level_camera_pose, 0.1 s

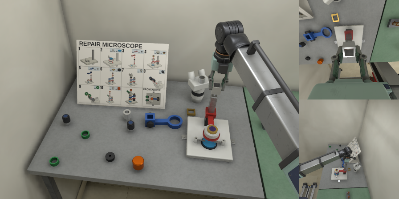R 263 656 802, 0 100 0, 99 0 -13, 33. Base. Camera 891, 0 67 74, 100 -1 0
R566664450500600500599500487033 B500500500

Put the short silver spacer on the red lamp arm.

R566666450500600500599500487023
